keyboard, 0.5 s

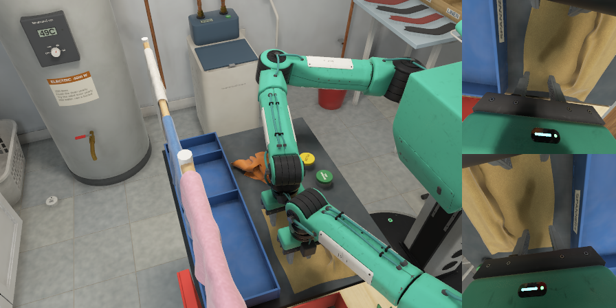R 102 874 595, 0 100 1, -96 0 -29, 41. L 135 874 479, 0 100 0, 96 0 28, 40. Base. Camera 923, -3 71 70, 100 5 0

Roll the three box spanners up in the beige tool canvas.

R> a9 f26 s2 x3 L> a9 f26 s3
